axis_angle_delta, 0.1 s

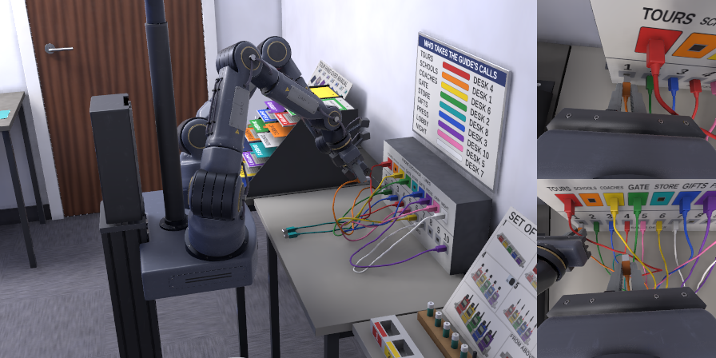R 516 71 175, 49 4 -87, 9 -100 0, 14. L 620 212 77, 68 -1 -73, 0 -100 1, 14. Base. Camera -91 -1559 938, 18 90 -40, 98 -21 -3

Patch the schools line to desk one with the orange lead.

right position: 0.0 0.0 0.0; gripper: 0.0
left position: 0.9 0.0 -0.1; rotation: 0.05 -0.67 -0.74 0.1; gripper: 0.0
